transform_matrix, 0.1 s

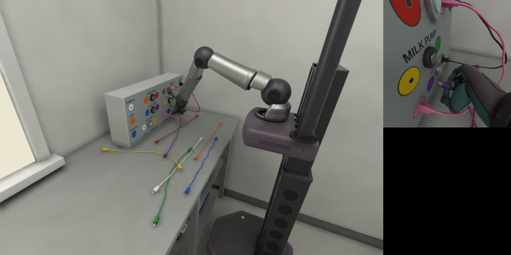R 693 -285 902, 55 -2 -84, -5 -100 0, 1, tips 19 35 105, 18 58 107, 6 45 62, -10 43 56, -22 42 51. Base. Camera 74 862 1455, 34 -82 -45, -92 -40 4
matrix: 0.837 -0.049 0.545 0.693 -0.043 -0.999 -0.024 -0.285 0.546 -0.003 -0.838 0.902; gripper: 0.001; thumb: 0.019 0.035 0.105; index: 0.018 0.058 0.107; middle: 0.006 0.045 0.062; ring: -0.010 0.043 0.056; little: -0.022 0.042 0.051
base: 0.000 0.000 0.000

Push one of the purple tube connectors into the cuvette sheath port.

matrix: 0.835 -0.049 0.548 0.697 -0.042 -0.999 -0.025 -0.285 0.548 -0.002 -0.836 0.896; gripper: 0.000; thumb: 0.022 0.058 0.090; index: 0.024 0.036 0.091; ring: -0.011 0.043 0.055
